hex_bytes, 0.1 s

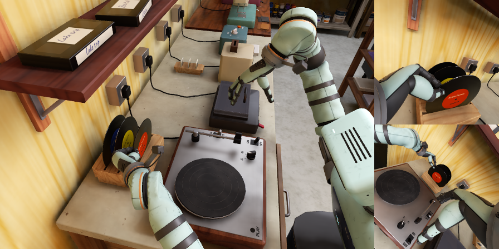R 179 397 549, 17 98 -3, -97 18 14, 81, tips 13 -10 103, 18 89 104, 3 90 105. L -148 529 483, 12 48 87, 98 7 -18, 0, tips 13 -32 104, 17 -41 105, 6 -42 105. Camera 678, 1 66 75, 100 -1 0

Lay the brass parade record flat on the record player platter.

8008008008008008000008008008008008008008008008008938007A181C8A37FCFFF800800800800800800800800800
